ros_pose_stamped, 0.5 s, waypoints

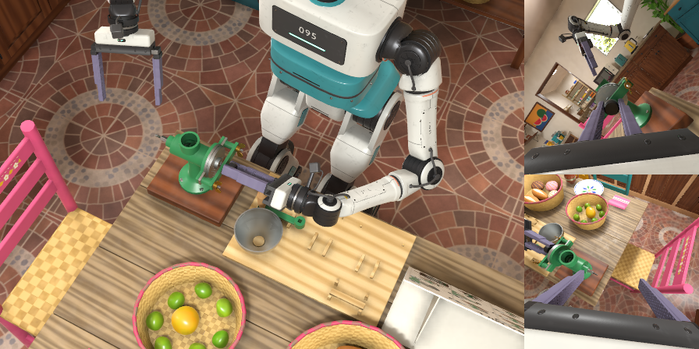R 477 -293 279, 43 25 -87, 44 -90 -5, 128. L 458 -19 164, 11 -99 -2, -72 -7 -69, 32. Base. Camera 1127 524 1664, -41 -27 -87, -55 84 -1
right_pose: {position: {x: 0.4767, y: -0.2928, z: 0.2794}, orientation: {x: -0.943, y: -0.211, z: -0.244, w: 0.080}}
right_gripper: {position: 0.1280}
left_pose: {position: {x: 0.4581, y: -0.0193, z: 0.1642}, orientation: {x: 0.317, y: -0.639, z: 0.658, w: 0.241}}
left_gripper: {position: 0.0323}
base: {forward: 0.0000, left: 0.0000, turn_left: 0.000}

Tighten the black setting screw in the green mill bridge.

right_pose: {position: {x: 0.4768, y: -0.2925, z: 0.2794}, orientation: {x: -0.943, y: -0.211, z: -0.244, w: 0.080}}
left_pose: {position: {x: 0.4577, y: -0.0195, z: 0.1642}, orientation: {x: 0.150, y: -0.699, z: 0.696, w: 0.074}}
left_gripper: {position: 0.0473}
